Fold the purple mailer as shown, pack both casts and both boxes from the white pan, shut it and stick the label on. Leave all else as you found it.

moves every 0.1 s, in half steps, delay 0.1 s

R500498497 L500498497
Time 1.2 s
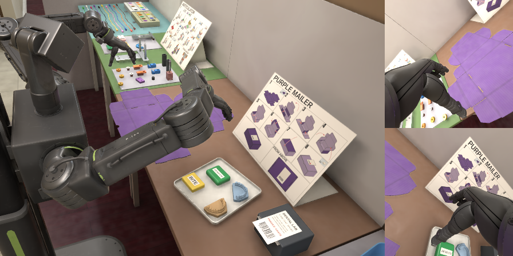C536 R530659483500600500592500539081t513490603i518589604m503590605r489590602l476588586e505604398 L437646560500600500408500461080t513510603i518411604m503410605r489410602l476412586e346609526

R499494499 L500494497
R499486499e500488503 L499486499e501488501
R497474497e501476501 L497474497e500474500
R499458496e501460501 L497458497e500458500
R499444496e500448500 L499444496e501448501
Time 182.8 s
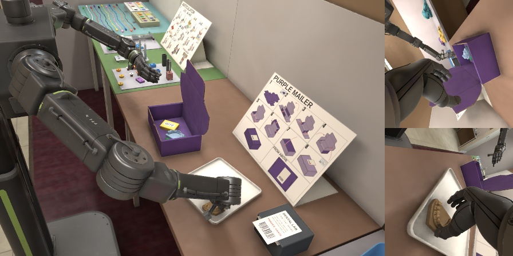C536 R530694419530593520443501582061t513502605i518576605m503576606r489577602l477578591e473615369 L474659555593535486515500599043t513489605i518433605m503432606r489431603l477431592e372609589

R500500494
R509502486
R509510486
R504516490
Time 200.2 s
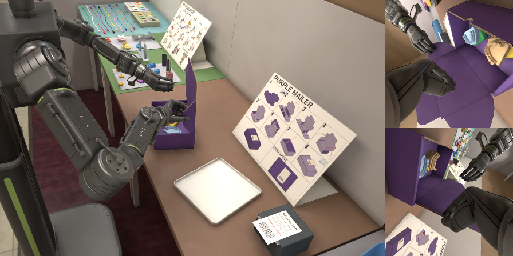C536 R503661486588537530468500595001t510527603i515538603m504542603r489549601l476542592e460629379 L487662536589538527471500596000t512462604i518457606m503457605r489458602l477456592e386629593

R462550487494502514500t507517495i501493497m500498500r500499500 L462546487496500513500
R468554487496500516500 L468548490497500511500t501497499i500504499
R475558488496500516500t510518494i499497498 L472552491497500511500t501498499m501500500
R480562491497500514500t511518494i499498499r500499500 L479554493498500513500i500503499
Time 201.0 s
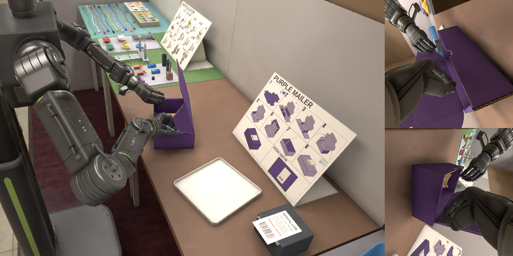C536 R495677483582549528468500595000t512534602i518538604m503541603r489548601l476541591e456633378 L479677533583549525471500596000t512464605i518458606m504457605r489458602l477456592e382634591

Lt500496499
Rt503513495r500499500l500503501 L499500499t500497499i499501500
Rt504513495 Lt500498499
hold
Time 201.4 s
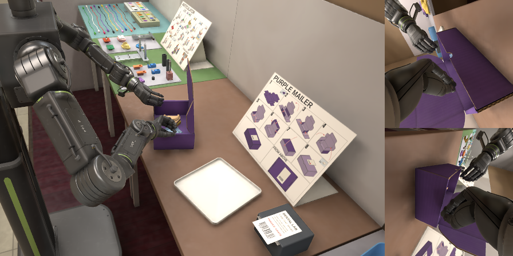C536 R494677483582550528468500595000t511536602i520537604m503540604r489547601l477543592e456633379 L479677533583550525471500596000t512464605i518457606m503457605r489458602l477456592e382634591

Rr500499500 Lt501496499i500503499
Rt502506498i497498499m501498499 Lt501495499
Rt501496502i497502501m501501501r500501501l500501500
Rm501501500 Lt501496499
R499500499t501497501i499500500r500501500 Lt501497499
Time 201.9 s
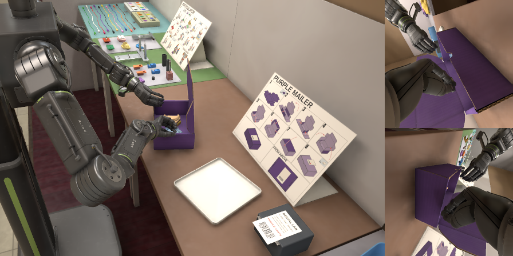C536 R494677483582550528468500595000t511534603i518540605m503541605r489546602l477543592e456633379 L479677533583550525471500596000t512463605i518457606m503457605r489458602l477456592e382634591

Rr500499500
Rm500499500r500499500
hold
Rt502501500
Rr500499500
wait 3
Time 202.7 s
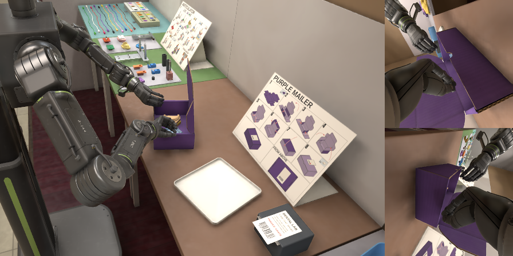C536 R494677483582550528468500595000t511533603i518540605m504541605r489545602l477544592e456633378 L479677533583550525471500596000t512464605i518456606m503457605r489458602l477456592e382634591

hold
hold
hold
hold
hold
Lt501496499
hold
hold
Li499503499
hold
hold
hold
hold
Lt501497499
hold
hold
hold
hold
hold
hold
hold
hold
hold
hold
hold
hold
hold
hold
hold
Li500503499
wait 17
Lt501496499i499504499
hold
L497496500500502500500
R499488499503496494500t502496500i500505501m499505500r500504500l499505501 L497480503500510494500t500504500i500496501m500494501r500493501l499494501
R499476499506492489500t502487501i501516502m499516501r500511501l498515501 L499460507500522489500t500518501i501482502m500486501r499480502l498486502
R499466496509488483500t502481501i501523501m500526501r500521500l500523500 L505448520499530482500t501524500i501474500m500477500r499472501l499474501
R500462494509486480500t501483501i500523500m500520500r500517500 L514450534499536479500t501526499i500475499m501476499r500478499l500477499
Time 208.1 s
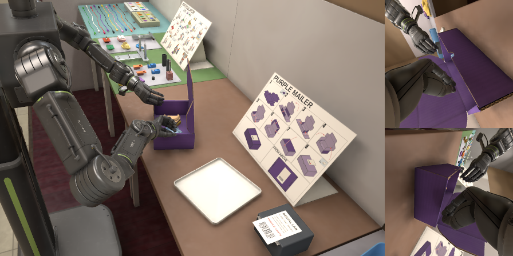C536 R494676483583547530466499594010t512526604i518547607m503550606r489551603l476552593e455633377 L479674533586547520477501597010t512472606i518450608m503449606r489447603l475448593e382630594

R504462490509484480500t500489500m500512499l501511499 L522458548497538477500i499484498l501484498
R507464487510484479500m500504499r500505500l501505499 L528466560499538476500t500509499i499492498r501494499l502492498
R512464483512484480500 L532470567499538476500m500497500
R513466482512486480500i500501499 L533474571500538477500
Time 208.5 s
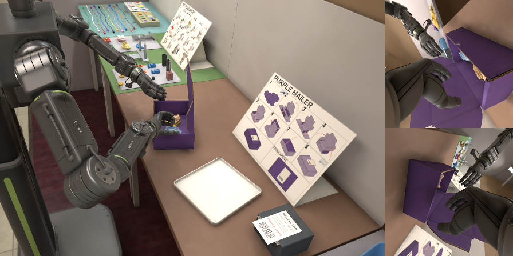C536 R495669482584536539458499591041t513512604i518566606m503566605r489566602l477568592e452631374 L482667540593536501497504600051t513493604i518429606m504429605r489429602l477427592e382623597

R516468479510486479500 L535474573499538479500
R517470478510486479500 L533474571499538479500
R517470475510486479500 L533476571497538477500
R517470475510484479500 L535476570497538477500
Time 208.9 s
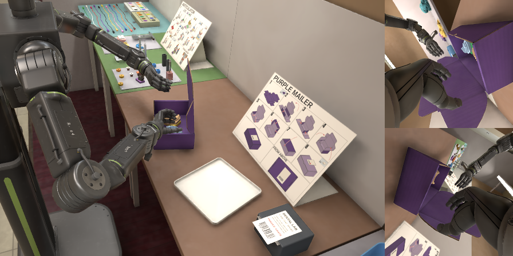C536 R498664479584525548451498587042t513512604i518567605m503567605r489567603l477569591e445633371 L488663550595525482518503598053t512494604i518428605m504428605r489428602l477426592e386621597

R519472473509486480500 L536474571499538476500
R521474476509486480500 L537474567499536479500
R531482495507490485500 L545482540500526483500
R545492517 L555492505
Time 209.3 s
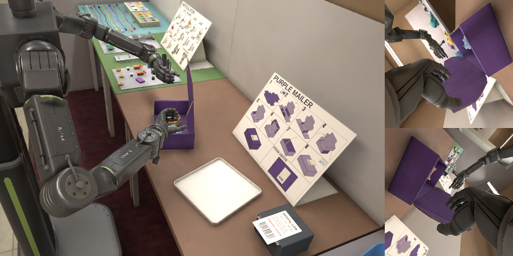C536 R501660476582514556444500583043t513512604i518567605m503567605r489567603l477569591e439637371 L494659561592513462538501593053t512494604i518428605m504428605r489428602l477426592e397622594

R552498536 L560500478
R550502543 L560504467
R541504539 L548504469500500500500
R529502527 L534504475
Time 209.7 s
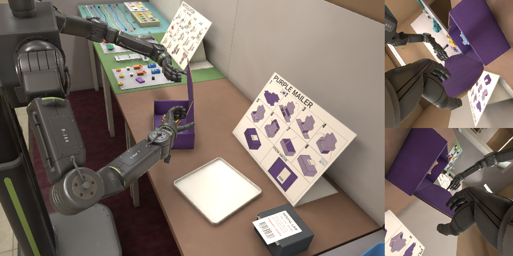C536 R509659481581510557442500582043t513512604i518567605m503567605r489567603l477569591e446640377 L503659558590511458542500591053t512494604i518428605m504428605r489428602l477426592e407624589

R517500517 L519500485
hold
hold
hold
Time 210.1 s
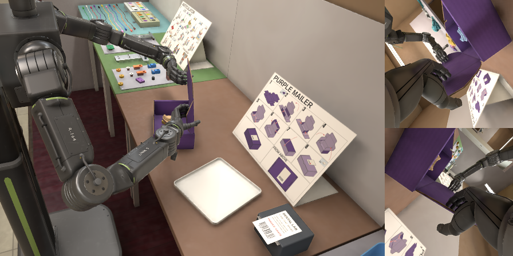C536 R512660484581511557442500582043t513512604i518567605m503567605r489567603l477569591e448641380 L507660556590511458542500591053t512494604i518428605m504428605r489428602l477426592e409625587

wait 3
R497498497
hold
hold
R499498499
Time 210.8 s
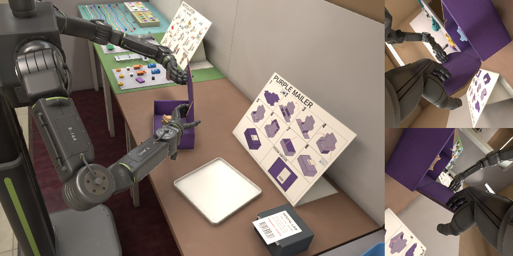C536 R512660484581511557442500582043t513512604i518567605m503567605r489567603l477569591e448641379 L507660556590511459542500591053t512494604i518428605m504428605r489428602l477426592e409625587

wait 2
R497498500t500502500i500499500r500498500l500498500 L500498494500506500500t500498500i500501500r500503500l500503500
R496498501500502500500t500508500i500496500m500498500r500497500l500497500 L502498490501510501500t500492500i500503500m500502500r500505500l500505500
R494498503t500501500i500499500m500499500 L502498487t500497500i500502500r500502500l499502500
R494498503t500506500i500497500m500498500r500495500l500496500 L499498487t500495500i500505500m500505500r500505500l499505500
R493498504t501512498i500494499m500496499 L496500490500502500500t500496500i500505500m500505500r500505500
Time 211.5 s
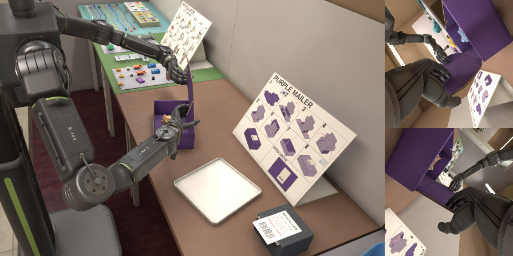C536 R512659484582511557443500582037t513516604i518565605m503565605r489565603l477566591e448641379 L507659555589511455545500589046t512489604i517431605m504430605r489431602l477429592e411625586

R491498503i500493499m500495499r500495499l500495500 L492498491i500505500m500505500l500505500
R490498504r500496499 L489500494500498500500t500501500i500505500m500505500r500501500l500505500
R490500504t500506499i500495500m500496500r500495500l500495500 L486498494500496500500i500505500m500505500r500499500l500505500
R489500503500502500500t500505499i500496500m500496500 L486498494500492500500i500505500m500505500l500505500
